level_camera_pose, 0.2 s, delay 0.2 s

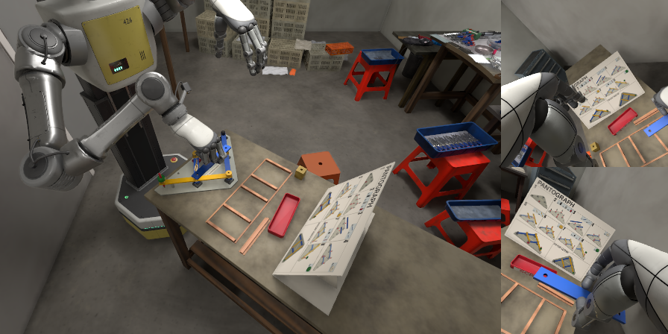R -95 527 488, 13 99 2, 81 -9 -57, 5, tips 17 36 123, 19 67 124, 7 49 68, -11 47 60. L -31 306 621, 0 100 0, -81 0 58, 104, tips 9 10 133, 25 -112 135, 6 -113 135, -11 -113 131. Base. Camera 822, 2 75 66, 100 -3 0
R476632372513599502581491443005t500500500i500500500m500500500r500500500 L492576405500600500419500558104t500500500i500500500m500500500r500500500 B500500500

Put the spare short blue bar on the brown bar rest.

R477643371512599503581492442000t500508497i501492496
